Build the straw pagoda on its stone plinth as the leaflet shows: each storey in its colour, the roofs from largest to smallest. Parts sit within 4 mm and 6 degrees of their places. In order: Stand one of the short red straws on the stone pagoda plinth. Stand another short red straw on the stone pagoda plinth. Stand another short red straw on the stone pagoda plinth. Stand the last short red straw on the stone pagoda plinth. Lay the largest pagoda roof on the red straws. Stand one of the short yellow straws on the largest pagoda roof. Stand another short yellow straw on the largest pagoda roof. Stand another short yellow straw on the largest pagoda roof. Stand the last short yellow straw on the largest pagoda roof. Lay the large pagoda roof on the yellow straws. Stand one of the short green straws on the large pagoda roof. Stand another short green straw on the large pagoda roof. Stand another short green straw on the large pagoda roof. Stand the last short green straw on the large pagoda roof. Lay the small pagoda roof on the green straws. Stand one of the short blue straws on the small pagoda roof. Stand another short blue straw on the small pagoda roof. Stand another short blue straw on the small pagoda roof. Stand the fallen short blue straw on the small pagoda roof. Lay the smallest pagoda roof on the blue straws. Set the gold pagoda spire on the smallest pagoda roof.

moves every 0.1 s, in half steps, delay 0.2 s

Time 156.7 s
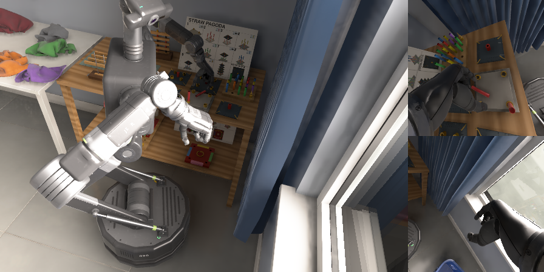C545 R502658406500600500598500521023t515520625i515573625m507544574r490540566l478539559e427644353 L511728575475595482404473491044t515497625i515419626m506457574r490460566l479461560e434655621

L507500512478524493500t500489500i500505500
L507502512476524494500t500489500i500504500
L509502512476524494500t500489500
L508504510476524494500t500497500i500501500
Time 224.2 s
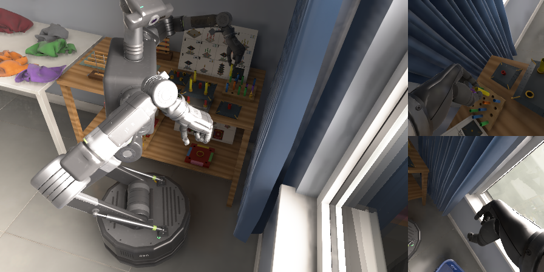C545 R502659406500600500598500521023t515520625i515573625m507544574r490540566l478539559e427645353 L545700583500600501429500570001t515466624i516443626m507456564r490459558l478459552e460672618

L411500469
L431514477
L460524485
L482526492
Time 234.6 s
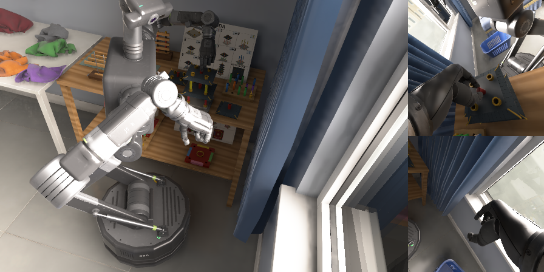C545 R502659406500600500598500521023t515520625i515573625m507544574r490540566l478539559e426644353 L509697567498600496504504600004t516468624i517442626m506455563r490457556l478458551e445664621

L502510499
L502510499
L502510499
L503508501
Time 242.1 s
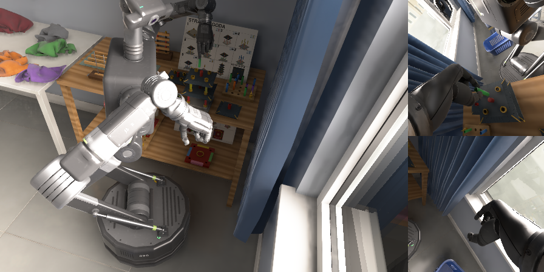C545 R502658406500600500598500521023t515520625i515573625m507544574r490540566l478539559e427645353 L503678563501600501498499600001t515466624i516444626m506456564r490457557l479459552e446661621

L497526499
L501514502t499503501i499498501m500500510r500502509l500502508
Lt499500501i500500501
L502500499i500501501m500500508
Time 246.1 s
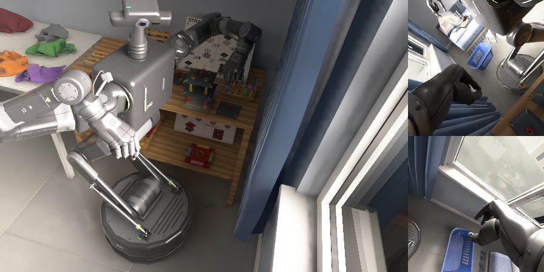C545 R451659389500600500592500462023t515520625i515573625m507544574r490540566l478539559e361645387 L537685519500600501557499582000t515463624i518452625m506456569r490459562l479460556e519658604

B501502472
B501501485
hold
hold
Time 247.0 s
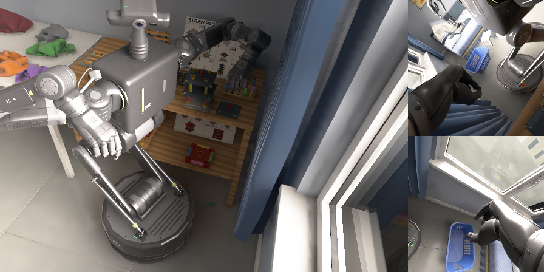C545 R442658389500600499588500452023t515520625i515573625m507544574r490540566l478539559e350644399 L541685509500600501566499575000t515463624i518452625m507456569r490459561l478460555e535658594

L506514481501506491500
L508524465499510485500
L508530448497514480500t500496499
L508534435497518475500
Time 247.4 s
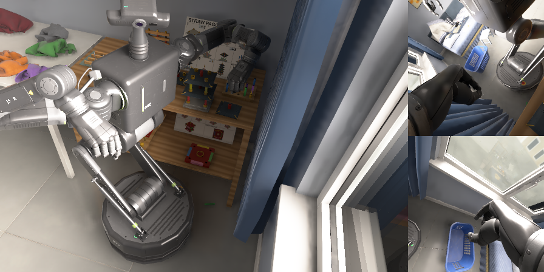C545 R442658389500600499588500452023t515520625i515573625m507544574r490540566l478539559e350644399 L542687507504600501568496574000t515463624i518452625m507456569r490459561l478460555e537660592

L506532421495520470500
L502528409489522466500e555540419
L497518401484522463500
L488508395481522462500i500498500
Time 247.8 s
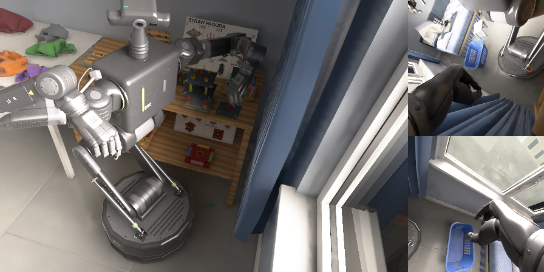C545 R442659389500600499588500452023t515520625i515573625m507544574r490540566l478539559e350644399 L544694492523597496575485565000t515463624i518452625m507456569r490459561l478460555e548669580

L480498396478520465500t500497498i500498500
L476490402475520469500i500498500
L475486416477518472500i500498500
L475484433479514478500i500498500e515518432
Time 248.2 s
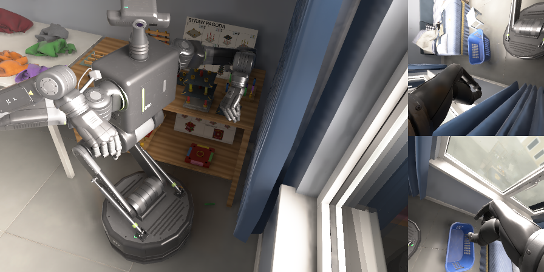C545 R442659389500600499588500452023t515520625i515573625m507544574r490540566l478539559e350645399 L542695470545587478579473555000t515463623i518452625m507456569r490459561l478460555e558676561

L480484452484510485500i500498500e508516448
L488490473490506491500i500498500
L496494489i500498500
L501498497497500499500i500498500
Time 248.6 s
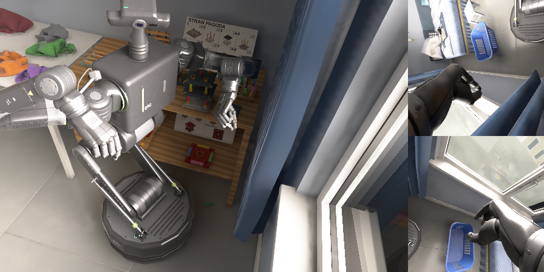C545 R442659389500600500588500452023t515520625i515573625m507544574r490540566l478539559e350645399 L537691457554575463579468552000t515463623i518452625m507456569r490459561l478460555e562679546

Li500498500
Li500498500
Li500498500
Lt500496499i500498500
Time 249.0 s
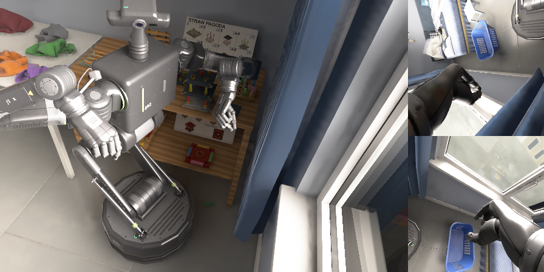C545 R442659389500600500588500452023t515520625i515573625m507544574r490540566l478539559e350645399 L537691456555574462579468552000t515463623i518452625m507456569r490459561l478460555e562680545

L501500502i500498500
hold
hold
L503500501
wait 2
L502502499
L503506492501500504500
L504518477502498510500e497522480
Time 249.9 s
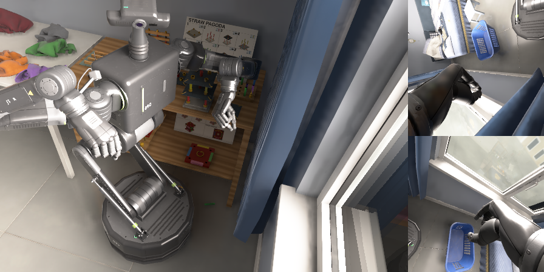C545 R442659389500600500588500452023t515520625i515573625m507544574r490540566l478539559e350645399 L536691456555574462579468552000t515463623i518452625m507456569r490459561l478460555e562680545

L504534460502496516500e493542464
L502552444502496523500e486560452
L498574428504494528500e475576439
L489596419508490533500e461590431
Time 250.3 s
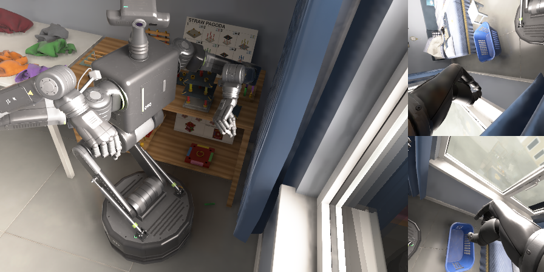C545 R442659389500600499588500452023t515520625i515573625m507544574r490540566l478539559e350644399 L537696450549579464581474553000t515463623i518452625m507456569r490459561l478460555e561684541

L475618416512488538500e444604425
L457634420517488539500e428608427
L436648426519490540500e410606431
L415650438521490539500e398598438
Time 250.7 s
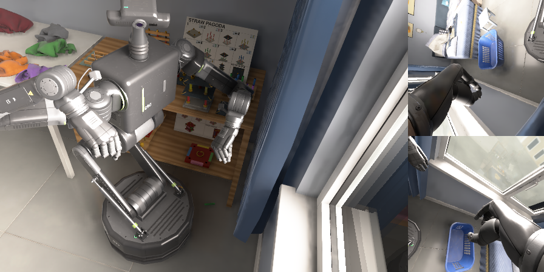C545 R442659389500600500588500452023t515520625i515573625m507544574r490540566l478539559e350645399 L532718434530591473581491558000t515463623i518452625m507456569r490459561l478460555e554702527

L401642452522492535500e392586447
L393628466522494530500e393570455
L392610474521496526500e399556463
L404586485517496521500e413540473
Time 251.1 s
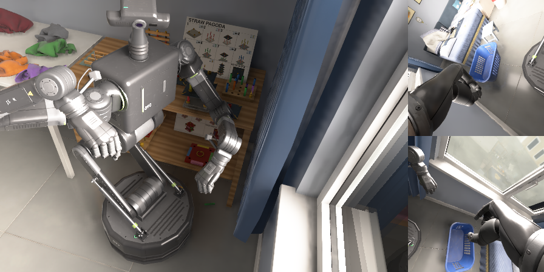C545 R442659389500600500588500452023t515520625i515573625m507544574r490540566l478539559e350645399 L513749422505599489578503562000t515463623i518452625m507456569r490459561l478460555e534722514

L426560492513498517500e435526482
L454534496506500511500e460514490
L480514499502500506500
hold
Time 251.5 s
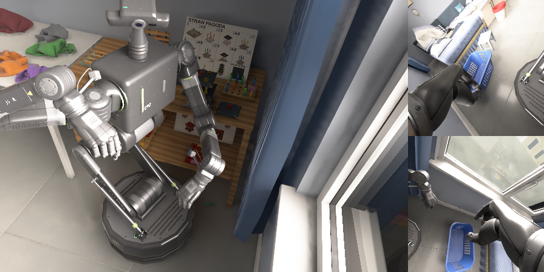C545 R441659389500600500588500452023t515520625i515573625m507544574r490540566l478539559e350644399 L494765419491600501576506564000t515463623i518452625m507456569r490459561l478460555e516731507

hold
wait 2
R503500501 L501500502
R504506500e500508504 L501508502e504508499
R504516500e500516506 L501518502e508518499
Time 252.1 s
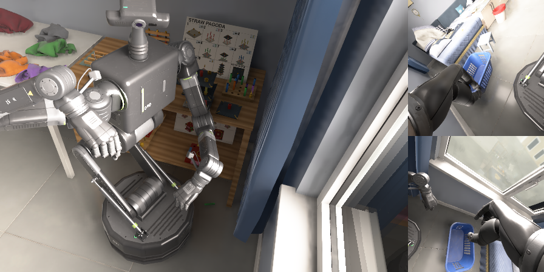C545 R442659389500600500588500452023t515520625i515573625m507544574r490540566l478539559e350644399 L492766419489599501576507564000t515463623i518452625m507456569r490459561l478460555e514732507

R506528500e503530507 L503530501i500498500e512532498
R506538498501500502500e504540509 L502538499e514542497
R506546498e504550509 L502548499501500502500e514550497
R504552499e502556512 L502554499e512552498
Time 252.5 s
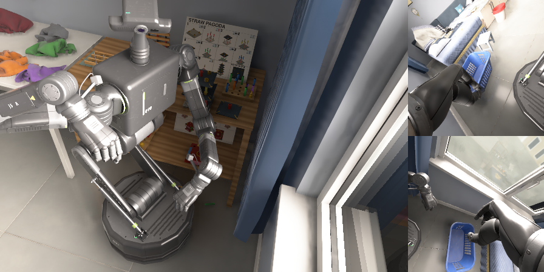C545 R442664389500600500588500452023t515520625i515573625m507544574r490540566l478539559e350647400 L492771419489599502576507564000t515463623i518452625m507456569r490459561l478460555e515735507

R504554500e501558515 L501556502i500498500e511552500
R504548500e504554511 L501548502i500498500e510552498
R504544500e505554509 L503544501i500498500e512552498
R503542501e507554506 L503542501i500498500e511552496
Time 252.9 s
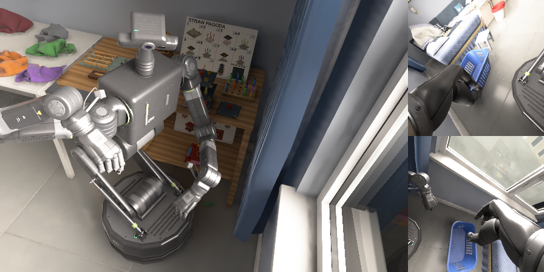C545 R442675388499600500588501452023t515520625i515573625m507544574r490540566l478539559e351658402 L492783419489599502576507564000t515463623i519452625m507456569r490459561l478460555e518746507

R503540501501500502500e508554505 L500542500i500498500e511552496
R503540501e508554505 L500542500501500502500i500498500e511554496
R504540500e510556505 L503540501i500498500e513554495
R504542499e509560507 L503542501i500498500e513556495
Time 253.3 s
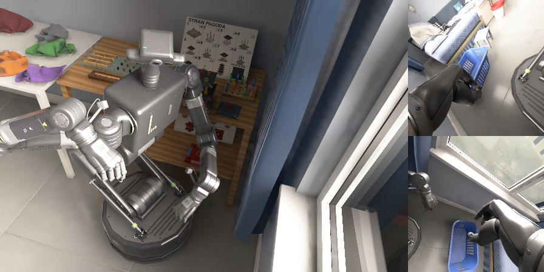C545 R443684388499600500588501452023t515520625i515573625m507544574r490540566l478539559e352670404 L492792419489599502576507564000t515463623i519452625m507456569r490459561l478460555e520757507

R503544501e511562507 L501546502e513558495
R503540501e512562504 L500542500e513556495
R503540501e512560504 L500540500e512556493
R500540500e512562504 L501542502e512558493
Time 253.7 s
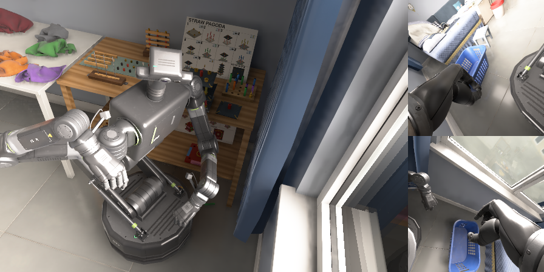C545 R443693388499600500588501452023t515520625i515573625m507544574r490540566l478539559e355682405 L492801420488599502576508564000t515463623i519452625m507456569r490459561l478460555e523769507

R501542502e514564503 L503542501e514558492
R501542502e514564503 L502542499e514558492
R501540502e515562501 L500540500500500500500e514558491
R501536502e517562500 L501536502e514558491
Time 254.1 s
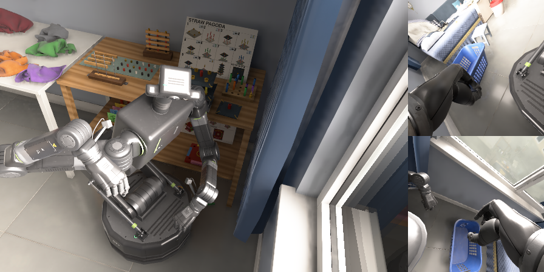C545 R443702388499600500588501452023t515520625i515573625m507544574r490540566l478539559e357695406 L492810419488599502576508564000t515463623i519452625m507456569r490459561l478460555e525781506

R499538503e516564498 L501538502e516560492
R500540504e518568497 L500538500e520560490
R498534505500500500500e519566495 L500534500499500498500e520560486
R497524503499500498500e519558495 L502524499e521560481
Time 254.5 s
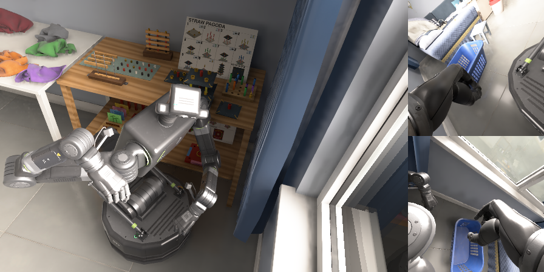C545 R443711388499600500588501452023t515520625i515573625m507544574r490540566l478539559e361708406 L492819419488599503576508564000t515463623i519452625m507456569r490459561l478460555e528793505

R497514503e514542492 L503512501499500498500e518540487
R496504506e508522493 Le514516492
L500496500
R499498503500500500500 L498500501500500500500
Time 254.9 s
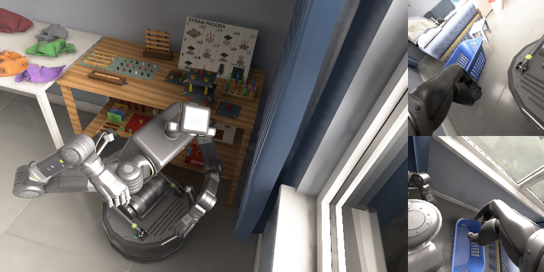C545 R442716388500600500588500452023t515520625i515573625m507544574r490540566l478539559e364720405 L493823419489599502576507564000t515463623i519452625m507456569r490459561l478460555e533805502

hold
hold
Lt500497500i500498500
Lt500500501i500492502
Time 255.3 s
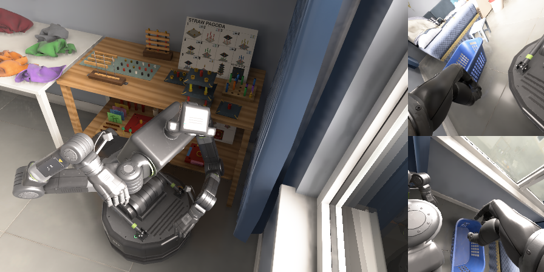C545 R442715389500600500588500452023t515520625i515573625m507544574r490540566l478539559e364720405 L493823419490599502576507564000t515463623i519452625m507456569r490459561l478460555e534805501

Lt499514503i498479504m500500501
Lt499536502i498458503m500500503r500500502l501501501
Lt500545499i497450498m500500505l500500502
Lt501534497m500500505r500499503l500500503
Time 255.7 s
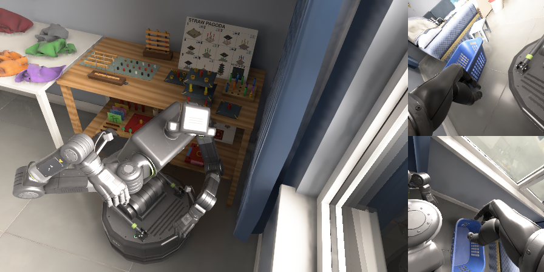C545 R442715389500600500588500452023t515520625i515573625m507544574r490540566l478539559e364720405 L493823419490599502576507564007t514470626i518441628m507456569r490459561l478460555e534805501

Lt501519496i499479495r500500502l500500502
Lt501508498r500500502
Ll500500501
L501500502t500495501i500502500r500501502l501501501
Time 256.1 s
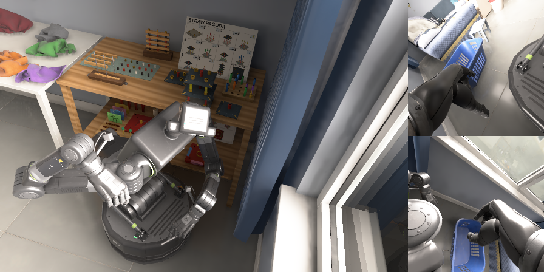C545 R442716389500600500588500452023t515520625i515573625m507544574r490540566l478539559e364720405 L493823419490599502576507564070t515511623i516396624m506457574r490459564l478460558e534805501

L508516503502494499500t500488501i500508502
L517536504504488499500t500485501i500513502
L523550504506484498500t500487496i499516495
L526556505506482498500t500488491i500513493
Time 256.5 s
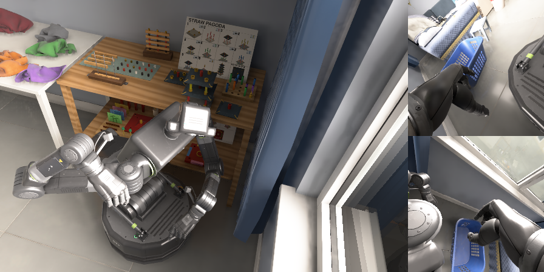C545 R442716389500600500588500452023t515520625i515573625m507544574r490540566l478539559e364720405 L494825419490599503575506566061t515504624i516399625m506456575r490460566l479461559e534805502

L528560506506480498500t501487483i500511486
L531566510507478497500t501490486i501511487
L533570509507476497500t501489491i501511490
L537576512507474497500t500490497i501510496
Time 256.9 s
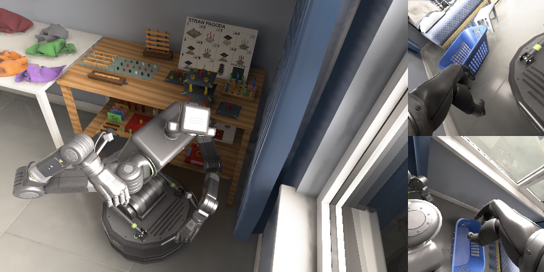C545 R442716389500600500588500452023t515520625i515573625m507544574r490540566l478539559e365720405 L499838420490599506565502576034t517487612i515419614m506456575r490460566l479461559e532806508

L540580515509472496500t501488499i501509499
L541582517509472495500i501505500
L542586521509470495500i501505500
L543586522509470496500i500502500
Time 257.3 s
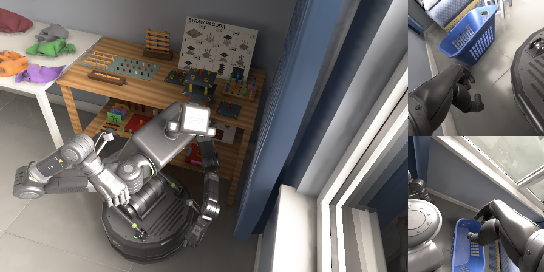C545 R442716389500600500588500452023t515520625i515573625m507544574r490540566l478539559e365720405 L507854423491599511549495587015t517474606i517431608m506456575r490460566l479461559e530807514

L542588527509470496500t500504499i501506498m500500499r500500499
L544590531511468496500t500504500i500501500m499500500r500501500
L546590536511468496500t500498500i500502500r500500501
L546588536509468495500t500494499i500504499m500500499r500500499l500500499
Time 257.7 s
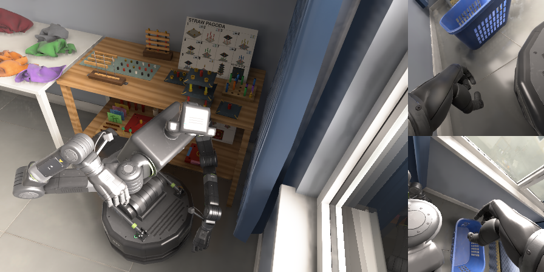C545 R442716389500600500588500452023t515520625i515573625m507544574r490540566l478539559e365720405 L516873428490598516529487595011t518473606i518436607m506456574r490460566l479461559e526808518

L544588543511468494500t500499500i500500501m501500500r500499500l500500501
L544586550511466496500t500499500i500501500
L544582554511468496500t500500501i500498501m500500501r500500501l500500501
L542580559511468494500
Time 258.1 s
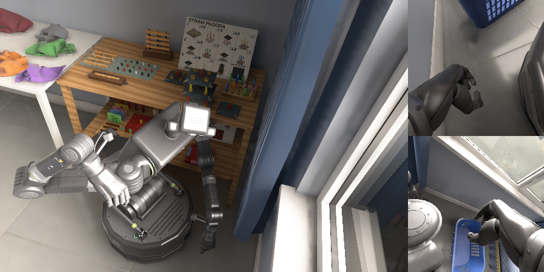C545 R442716389500600500588500452023t515520625i515573625m507544574r490540566l478539559e365720405 L526892437488597522506478597008t518470606i518438607m507457574r490460566l479461559e523809519

L539574562511468494500
L539572569511468496500
L536566574509468496500
L533558577509470495500
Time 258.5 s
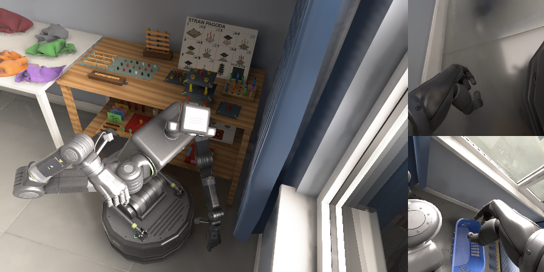C545 R442716389500600500588500452023t515520625i515573625m507544574r490540566l478539559e365720405 L534908450485595527482470594008t518469606i518436608m506457574r490460566l479461560e520809519

L529552581511470494500
L526544580511472496500
L520538582509472496500
L520532580509474496500
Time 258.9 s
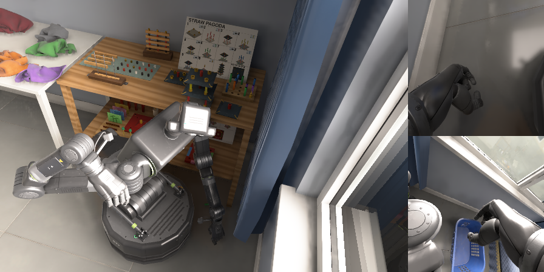C545 R442716389500600500588500452023t515520625i515573625m507544574r490540566l478539559e364720405 L541921466481593530461465585008t518469606i518436608m506457574r490460566l479461560e519809519

R500498504 L515526580509476496500
L513518574507476497500
L508514572507478497500
L508510567507480497500
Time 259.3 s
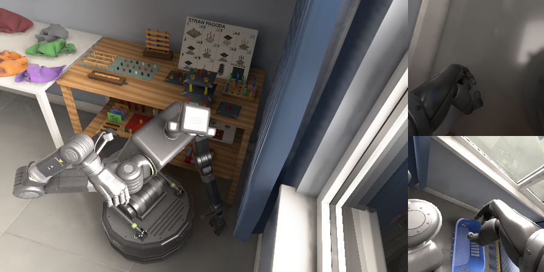C545 R442716389500600500588500452023t515520625i515573625m507544574r490540566l478539559e364721405 L544927483477592533446460574008t518469606i518436608m506457574r490460566l479461560e518809521

L506506560507482497500
L505502552505484496500
L501500532
L500500513
